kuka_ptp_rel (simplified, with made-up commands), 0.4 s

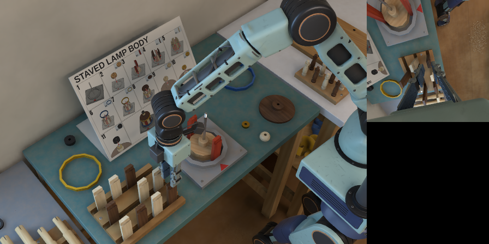R joints -46 36 16 97 -13 49 -26, 304 436 955, 0 -1 -100, -100 -7 0, 24. Torso joints 394. Base. Camera -230 828 2028, 48 -39 -78, -62 -78 1

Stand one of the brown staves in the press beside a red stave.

PTP_REL {A1 -0.32, A2 0.30, A3 -0.04, A4 -0.02, A5 -0.12, A6 -0.24, A7 0.35}
